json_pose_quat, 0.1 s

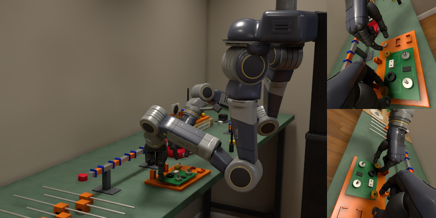R 368 4 73, -1 0 -100, 36 93 0, 17, tips 15 24 124, 15 70 125, 6 43 74, -10 40 66, -22 39 59. L 379 133 39, 0 0 -100, -44 90 0, 12, tips 17 -28 124, 15 -65 126, 6 -45 63, -10 -43 56, -22 -41 51. Base. Camera -312 1389 533, 47 -86 -19, -88 -48 1
{"right": {"position": [0.368, 0.004, 0.073], "rotation": [0.004, -0.185, -0.983, 0.000], "gripper": 0.017, "thumb": [0.015, 0.024, 0.124], "index": [0.015, 0.070, 0.125], "middle": [0.006, 0.043, 0.074], "ring": [-0.010, 0.040, 0.066], "little": [-0.022, 0.039, 0.059]}, "left": {"position": [0.379, 0.133, 0.039], "rotation": [0.001, 0.226, -0.974, 0.000], "gripper": 0.012, "thumb": [0.017, -0.028, 0.124], "index": [0.015, -0.065, 0.126], "middle": [0.006, -0.045, 0.063], "ring": [-0.010, -0.043, 0.056], "little": [-0.022, -0.041, 0.051]}, "base": [0.000, 0.000, 0.000]}

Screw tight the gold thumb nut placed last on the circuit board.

{"right": {"position": [0.370, 0.020, 0.065], "rotation": [0.002, -0.249, -0.968, 0.000], "gripper": 0.018, "thumb": [0.015, 0.023, 0.124], "little": [-0.021, 0.039, 0.059]}, "left": {"position": [0.373, 0.133, 0.048], "rotation": [0.002, 0.211, -0.977, 0.000], "gripper": 0.017, "thumb": [0.016, -0.024, 0.124], "index": [0.015, -0.069, 0.125], "middle": [0.006, -0.044, 0.067], "ring": [-0.010, -0.042, 0.060], "little": [-0.021, -0.039, 0.055]}}
